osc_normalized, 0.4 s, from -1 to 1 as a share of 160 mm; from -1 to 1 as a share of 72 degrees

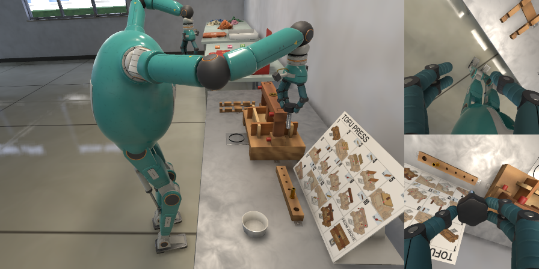R 486 -464 1049, 1 1 -100, -16 99 0, 38, tips 0 -28 145, 12 27 147, -12 27 146. L 310 331 1070, 1 1 -100, 51 -86 0, 56, tips 0 37 146, 12 -36 147, -12 -36 146. Base. Camera 0 -1159 1418, 20 84 -51, 96 -26 -5

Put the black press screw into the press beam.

[0.173, 0.531, 0.204, -0.004, -0.001, 0.279, 0.63, 0.000, 0.000, 0.000, 0.000, 0.000, 0.000, 0.000, 0.000, 0.000, 0.000, 0.000, 0.000, 0.000, 0.000, 0.000, 0.11, 0.000, 0.000, 0.000, 0.000, 0.000, 0.000, 0.000, 0.000, 0.000, 0.000, 0.000, 0.000]
